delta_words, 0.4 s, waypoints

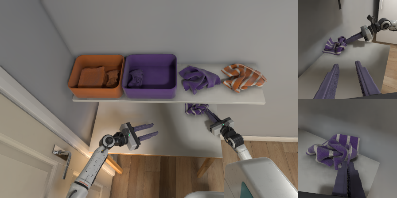R 271 1144 571, -37 37 85, 92 0 40, 3. L -61 984 401, 78 47 41, 47 0 -88, 40. Base. Camera 1923, -7 86 51, 100 8 0

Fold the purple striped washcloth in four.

R right 6 up 24 near 8 tipnear 5 ccw 10 tipright 3 open 1 L right 0 B500500500
